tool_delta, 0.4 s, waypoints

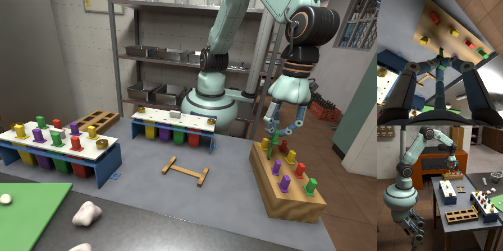R 260 220 444, 0 100 0, -6 0 -100, 7, tips 0 -9 145, 10 5 146, -12 6 145. Base. Camera 383, 4 45 89, 100 -8 0

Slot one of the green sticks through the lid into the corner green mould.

R438474460500500475493t500509495i484492490m515492491 B500500500
